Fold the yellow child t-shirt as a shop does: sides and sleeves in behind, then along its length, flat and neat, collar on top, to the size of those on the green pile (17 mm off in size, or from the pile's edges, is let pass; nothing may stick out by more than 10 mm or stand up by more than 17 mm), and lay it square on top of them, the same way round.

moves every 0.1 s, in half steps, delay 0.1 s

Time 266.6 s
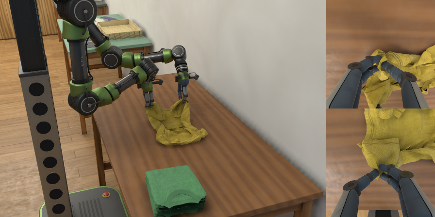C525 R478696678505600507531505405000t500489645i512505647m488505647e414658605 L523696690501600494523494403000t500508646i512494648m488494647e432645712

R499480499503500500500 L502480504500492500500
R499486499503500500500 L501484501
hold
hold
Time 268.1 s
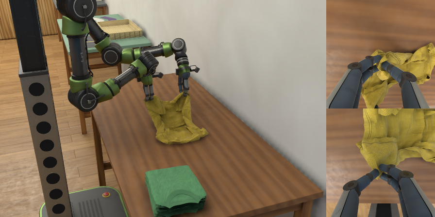C525 R478687678504600509531507405000t500489645i512505647m488505647e414653606 L524687691502600494527494404000t500508646i512494648m488494647e432640713

R497440500e503444503 L497440500e501444501
R500442500e501444501 L499442499e501444501
R500444500e501444501 L499444499e501444501
R499444499e501444501 L499442499e501444501
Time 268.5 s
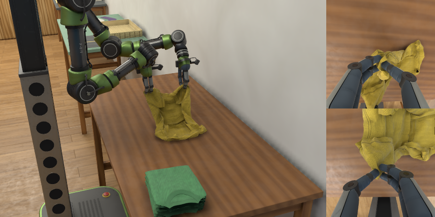C525 R478677678504600509531507405000t500489645i512505647m488505647e414644606 L524677691502600494527494404000t500508646i512494648m488494647e432631713

R497446500e500444500 L497446500e501444501
R497444500e500444500 L497444500e501444501
R497444500e501444501 L497444500e501444501
R497444500e501444501 L497442500e501444501
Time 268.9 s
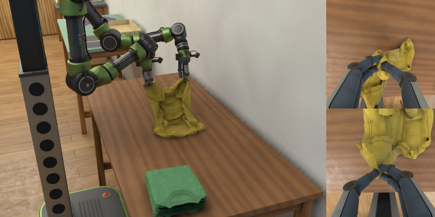C525 R478666678504600509531507405000t500489645i512505647m488505647e414633606 L524667690502600494527494404000t500508646i512494648m488494647e432619713

R497444500e501444501 L497444500e501444501
R497446500e501444501 L497446500e501444501
R497446500e501444501 L497446500e501444501
R497452500e500444500 L497452500e501444501
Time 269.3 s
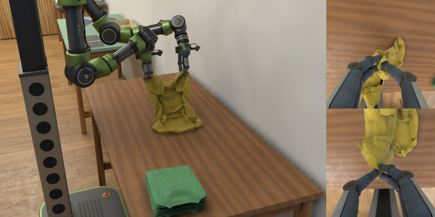C525 R478659678504600509531507405000t500489645i512505647m488505647e414626606 L524659690502600494527494404000t500508646i512494648m488494647e432613713

R497462500e499450499 L497460500e500450500
R497476500e500466500 Le500466500
hold
hold
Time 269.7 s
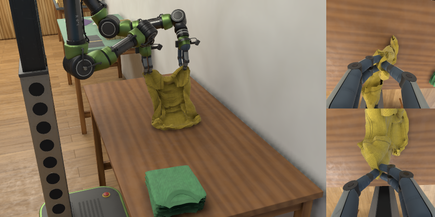C525 R478652678504600509531507405000t500489645i512505647m488505647e414618606 L524652690501600494527494404000t500508646i512494648m488494647e432604713

L500496500
hold
hold
hold
